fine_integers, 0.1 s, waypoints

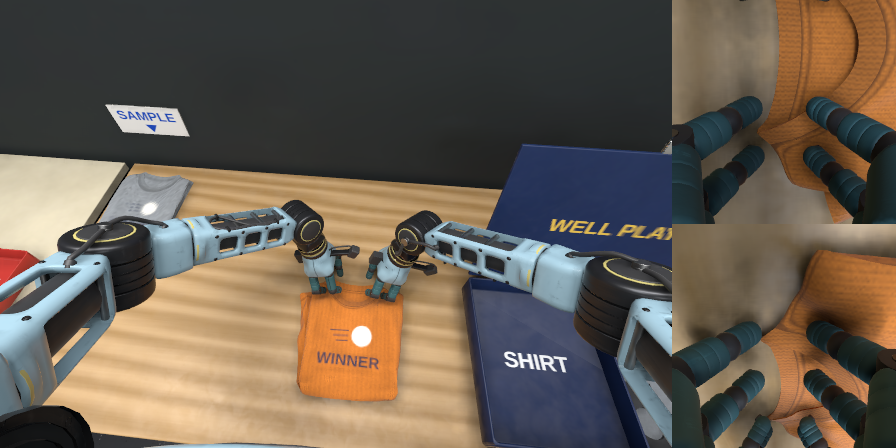R 467 -55 821, -5 26 -97, -100 0 5, 27, tips 18 -21 131, 19 22 131, -19 21 131, -19 -21 131. L 467 53 821, -5 -26 -96, -100 0 6, 26, tips 19 21 131, 19 -21 131, -19 -21 131, -19 21 131. Base. Head 6 54. Camera 126 7 1536, 58 6 -81, 10 -100 0
46748,-5523,82084,-21002,21080,3240,2677,1848,-2137,13055,1857,2160,13067,-1857,2131,13082,-1857,-2146,13081,46720,5269,82148,20611,-20547,2125,2622,1872,2124,13107,1857,-2118,13129,-1857,-2126,13100,-1857,2138,13113,0,0,0,1000,9493

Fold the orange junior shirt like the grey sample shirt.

46548,-5548,81919,-20999,21075,3240,1936,1848,-1736,13055,1857,1760,13067,-1857,1731,13082,-1857,-1746,13081,46316,5226,81947,20596,-20536,2116,1476,1872,1624,13107,1857,-1518,13129,-1857,-1626,13100,-1857,1639,13107,39,3,0,1000,9352
